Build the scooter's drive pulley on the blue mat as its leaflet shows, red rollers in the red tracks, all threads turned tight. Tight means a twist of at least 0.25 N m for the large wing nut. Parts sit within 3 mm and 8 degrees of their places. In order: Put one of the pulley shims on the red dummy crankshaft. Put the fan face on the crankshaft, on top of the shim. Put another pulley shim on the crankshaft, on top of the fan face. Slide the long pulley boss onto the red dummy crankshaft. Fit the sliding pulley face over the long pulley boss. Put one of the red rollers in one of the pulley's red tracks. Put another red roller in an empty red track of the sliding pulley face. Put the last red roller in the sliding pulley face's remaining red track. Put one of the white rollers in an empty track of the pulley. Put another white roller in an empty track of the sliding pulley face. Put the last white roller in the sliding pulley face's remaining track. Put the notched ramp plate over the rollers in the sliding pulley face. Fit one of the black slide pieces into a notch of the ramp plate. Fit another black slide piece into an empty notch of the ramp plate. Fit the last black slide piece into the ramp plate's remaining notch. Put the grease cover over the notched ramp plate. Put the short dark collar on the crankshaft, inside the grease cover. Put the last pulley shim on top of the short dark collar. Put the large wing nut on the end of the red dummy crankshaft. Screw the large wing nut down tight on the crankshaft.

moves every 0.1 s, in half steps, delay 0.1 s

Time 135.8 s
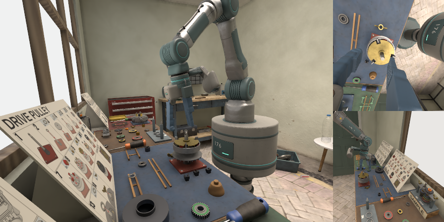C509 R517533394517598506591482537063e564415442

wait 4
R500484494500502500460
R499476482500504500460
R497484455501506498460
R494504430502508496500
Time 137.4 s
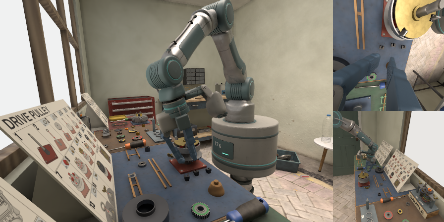C509 R514552363526596506595473517022e549435418

R501518503
hold
hold
R501498503
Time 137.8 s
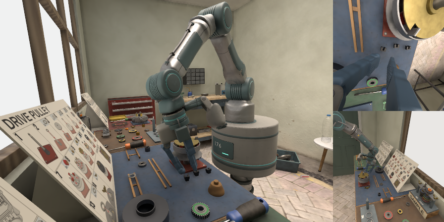C509 R514557363527596505595473516022e547438416

hold
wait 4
R498514516
R497532529
R496542531
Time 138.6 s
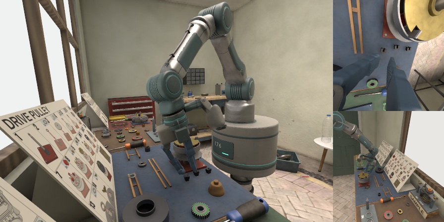C509 R514561365527596505595473516022e546439417

R498538521498498499500
R497530512
R496520505
R497508501
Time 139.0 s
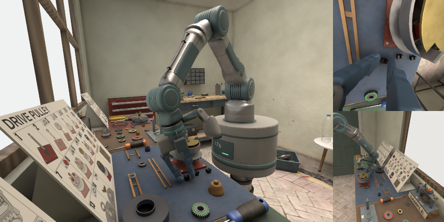C509 R513567368527596505595472517022e544441416

hold
hold
hold
R501496503500500500487
hold
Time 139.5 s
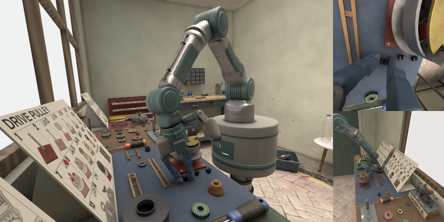C509 R513568368527596505595472517022e544442416

hold
hold
hold
R501498503500500500493
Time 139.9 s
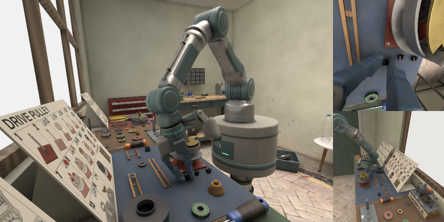C509 R513568368527596505595472517015e544442416

hold
hold
R501474503
R501448503500498500500
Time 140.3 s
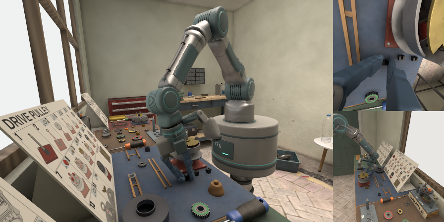C509 R513568368527596505595472517015e544442416

R501414503500488500500
R500396504500476500500
R500384511501466498500
R498384525502460496500
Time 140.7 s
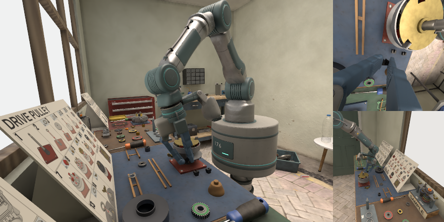C509 R513551368526596507592473527015e548435420

R496398546502458496500
R493416570501458498500
R494442593503460499500
R492460605503460497500
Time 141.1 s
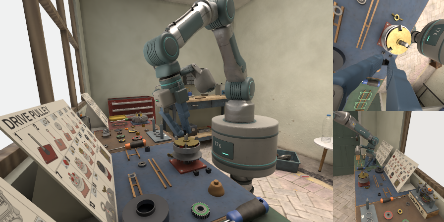C509 R512532378524596515580472553015e554426427

R493488596503464497500
R493512579503472499500
R496540557503478499500
R498554536503480499500
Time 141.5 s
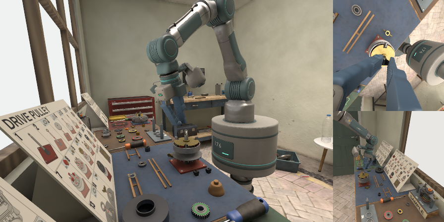C509 R510531396521595521566470569015e557420436

R499550519502484501500
R501536507
R501516503499496502500
hold
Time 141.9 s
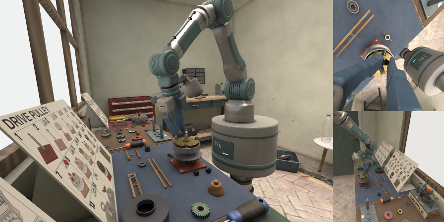C509 R510541399519595524560469574015e555422434

hold
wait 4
R494502508503500497500
R488506514507498494500
R488510513507498494500
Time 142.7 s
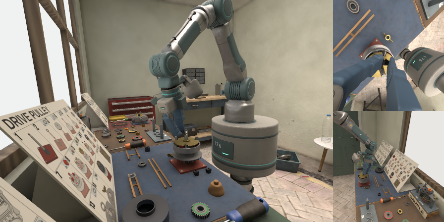C509 R510541399519595525559468574015e554423434

R495510507
R500510504
R503506503
R501504503
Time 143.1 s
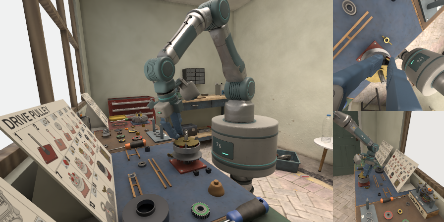C509 R508543401522594528557465574015e551425432

hold
hold
hold
R501498503500502500500
R501502503500504500500
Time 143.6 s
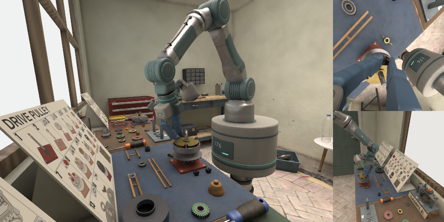C509 R508544401522594528557465574015e550426432

R501502503500504500500
R501502503
R501502503
R501504503
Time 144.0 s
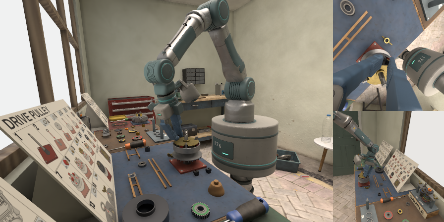C509 R508545401522594528559465573015e550426432

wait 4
R502498501
hold
hold
hold
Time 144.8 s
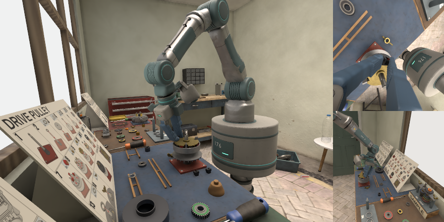C509 R508546401522593528559465573015e550426431

R501498503500500500510
R501498503500500500506
hold
hold
R501492503
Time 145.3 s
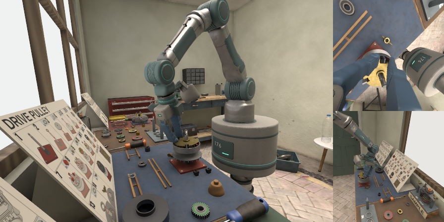C509 R508546401522593528559465573021e550426432

R503476503
R504452502499502502500
R505430498497506501500
R510424487497510501500
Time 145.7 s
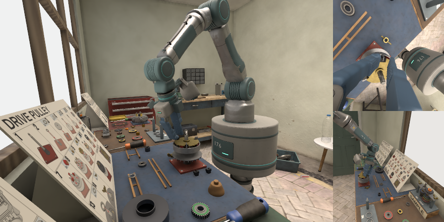C509 R508542401522594527559465572021e551425433

R516436472499514502500
R528462449499516502500
R539488425497522501500
R549518412497528503500
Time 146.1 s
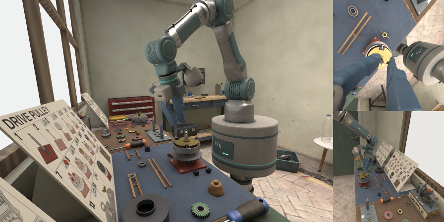C509 R511529395523594524566467567021e557421435

R551542407497532503500
R548564416496532505500
R536582433496530505500
R527590455497526503500
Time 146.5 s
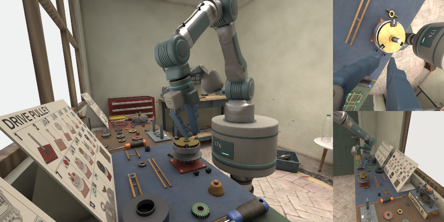C509 R521537377525595518579469553021e557425426

R514584476495522502500
R506568490495516502500
R502548501497510503500
R501528503
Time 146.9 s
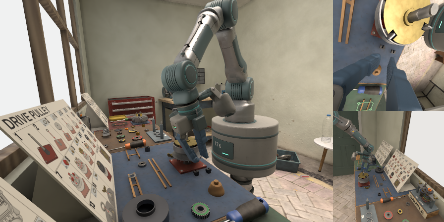C509 R524554370526596512587472540021e554431419

R501510503
hold
hold
hold
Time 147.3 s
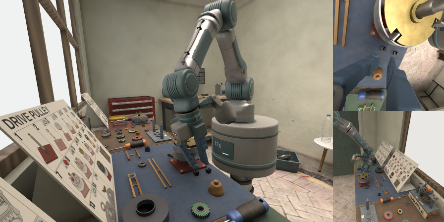C509 R524557370525596511588473539021e553433418

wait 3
R496516516
R490532529
R488542530
R491538522
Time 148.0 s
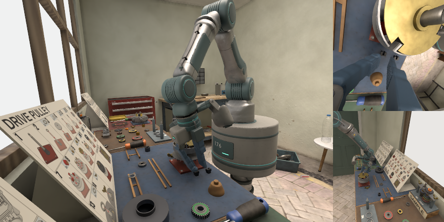C509 R523563374525596511588472539021e551435418

R495530511
R498520506
R497508501
hold
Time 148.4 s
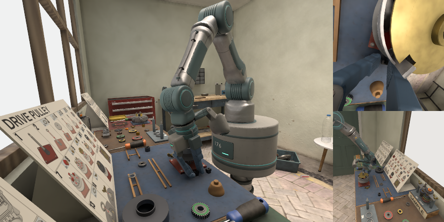C509 R522568375525596511588472539021e549437417

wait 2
R502496501498500499488
hold
R501498503500500500500
hold
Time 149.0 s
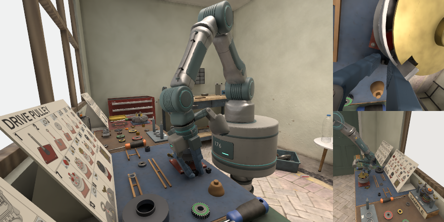C509 R521568374525596511588472539018e548437417

R501498503
hold
R501498503500500500494
hold
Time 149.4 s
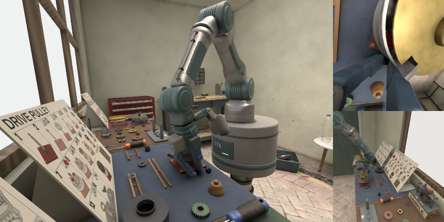C509 R521568375525596511588472539014e548437417

R501498503500500500504
hold
hold
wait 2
R501476503
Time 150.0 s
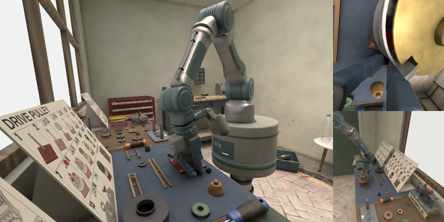C509 R521568375525596511588472539014e548437417

R501450503
R499416502
R501398503
R501388503
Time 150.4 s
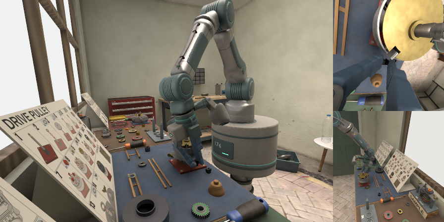C509 R521557375525596511588473539014e551433420

R502394505500504500500
R502414512501522498500
R501436518501546498500
R502456522501568498500
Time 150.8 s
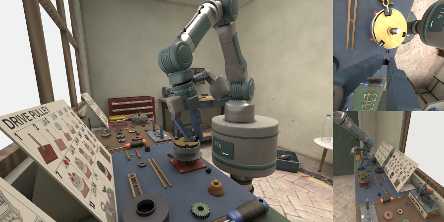C509 R522538376526596508591473530014e558424428

R502464522501580498500
R503472523499584497500
R502478522499586497500
R502482527499586497500
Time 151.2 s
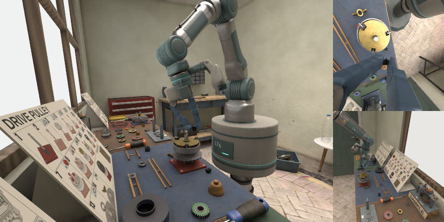C509 R522531380528596493593471477014e561418438

R499484528498586499500
R500486530498586499500
R500490532500584500500
R500502537500572500500
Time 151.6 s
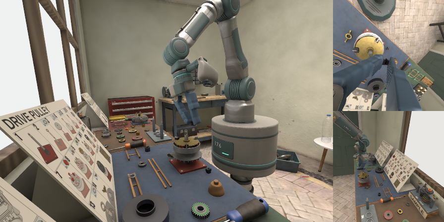C509 R522529385520595477562469428014e567412448

R499516539500556500500
R500538530500534500500
R502552520
R503550510
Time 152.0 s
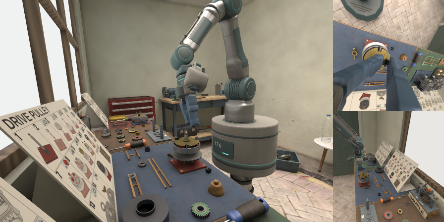C509 R522534392512595471534469411014e571409453

R500536504
R504518502
hold
hold
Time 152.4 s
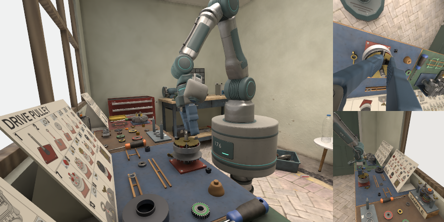C509 R522541392511595471534469411014e567411450

R501496503
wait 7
R503498499
hold
hold
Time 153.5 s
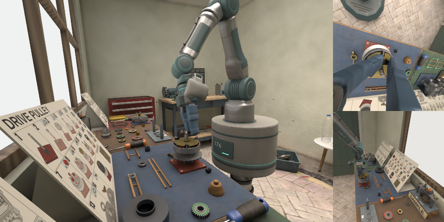C509 R522541392511595471534469411014e567411450

hold
R506500507497496501500
R513502512496490500500
R513506512494490498500
R507508509
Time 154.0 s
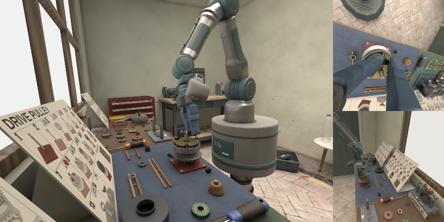C509 R523541393512595470537468413014e568411451

R503510503
R503510503500498500500
hold
hold
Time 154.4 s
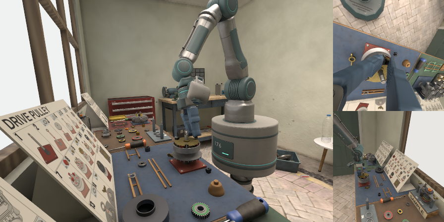C509 R523543394514594469539466414014e566412450

hold
R502500501
R504502502
R504504502
R504504502
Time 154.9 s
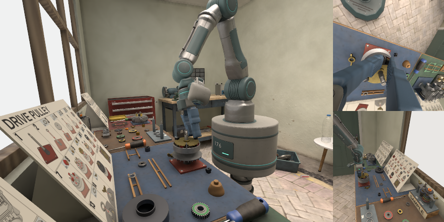C509 R524544394514594470539466414014e566412450

R502506501
R502504501
hold
hold
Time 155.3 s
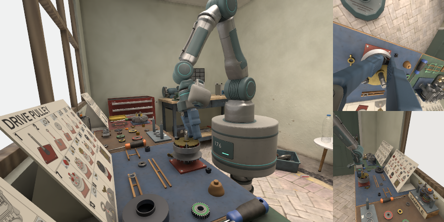C509 R524546394514594469539466414014e565412449

hold
hold
hold
R501498503500500500510
R501498503500500500507
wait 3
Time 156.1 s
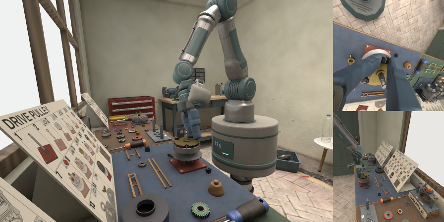C509 R524546394514594469539466414024e565412449

hold
R502490501
R503474499
R503462497500508500500
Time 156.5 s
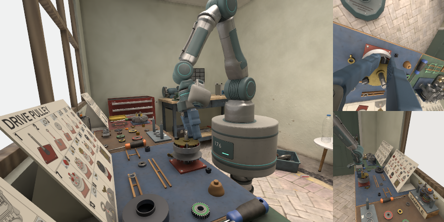C509 R524545394514594470539466414021e565412450

R502456494502520501500
R503468486502538501500
R503486471502554501500
R504504463504564502500
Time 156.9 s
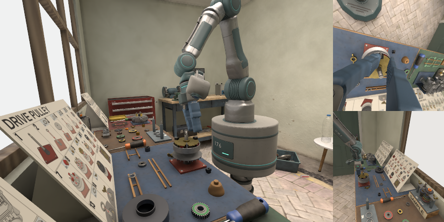C509 R524538392510594469527467410021e571410453

R506510464504566502500
R507508468502562501500
R504506474502556501500
R503506477502552501500
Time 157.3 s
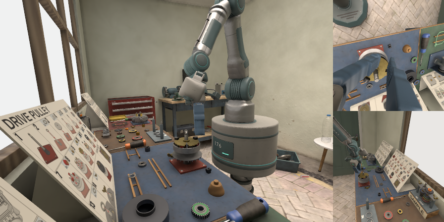C509 R525540385495595470486469406021e575409450

R504508480502550501500
R505508483500548500500
R505510483500546500500
R502512486502544501500
